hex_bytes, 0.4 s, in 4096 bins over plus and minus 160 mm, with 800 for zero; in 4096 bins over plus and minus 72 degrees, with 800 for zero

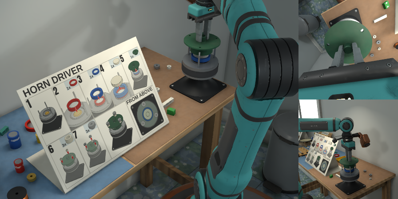R 184 611 1240, 0 100 0, -80 0 -60, 23. Base. Camera 818, 0 58 82, 100 0 0

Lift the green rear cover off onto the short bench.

6D290F6D4801801897E3B800800800
